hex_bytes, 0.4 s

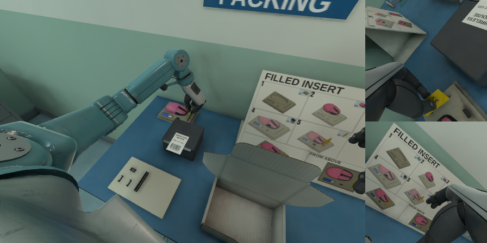R 330 260 145, 0 100 0, 59 0 81, 96, tips 15 -12 123, 21 106 124, 4 106 125. L 36 445 484, -16 96 21, -89 -23 39, 0, tips 15 -40 124, 16 -53 125, 7 -45 63. Base. Head 36 47. Camera 503, 0 73 69, 100 0 0

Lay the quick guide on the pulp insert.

8008008008008008000008008008008008008008008008007FA7F180C81A7F17F9FFF800800800800800800800800800800800800800800
